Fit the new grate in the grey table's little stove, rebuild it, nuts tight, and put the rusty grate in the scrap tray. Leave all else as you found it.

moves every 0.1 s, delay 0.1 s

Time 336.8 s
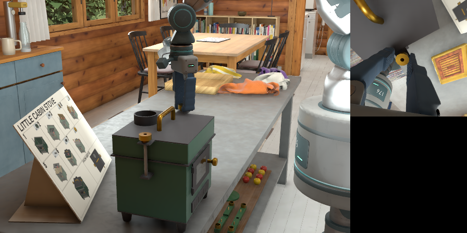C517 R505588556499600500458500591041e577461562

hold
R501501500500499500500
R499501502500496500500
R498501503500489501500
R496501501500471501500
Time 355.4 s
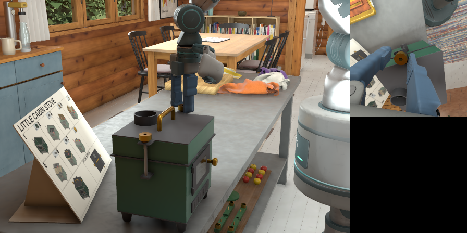C517 R510588549498600500564501423041e580460559

R499501504500493499460
hold
hold
hold
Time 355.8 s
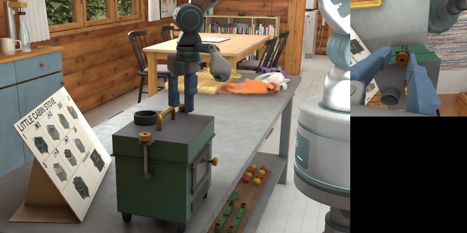C517 R509588550499600500574501432033e580460559

hold
hold
R499501500500513501500
R497501498500536501500
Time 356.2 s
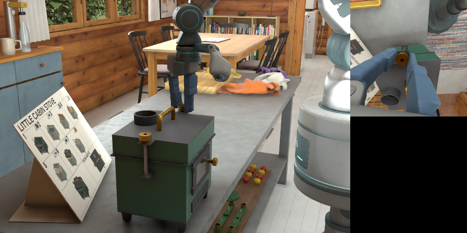C517 R509588550500600500573500432029e579460559

R494501498500555500500
R493500499500562500500
R494500500500550501500
R497500502500527502500
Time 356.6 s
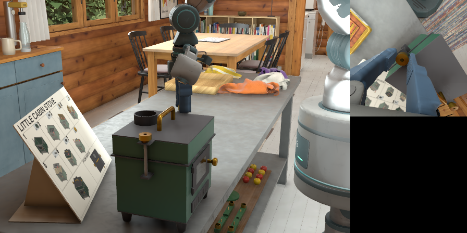C517 R507588549500600500509500400029e578461559

R499500502
hold
hold
R498500503500522500500
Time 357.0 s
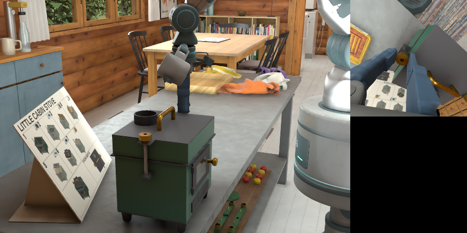C517 R506588549499600500496500400029e578461559

R496500503500544500500
R494501505500556500500
R495500505500553500500
R497500504501535500500
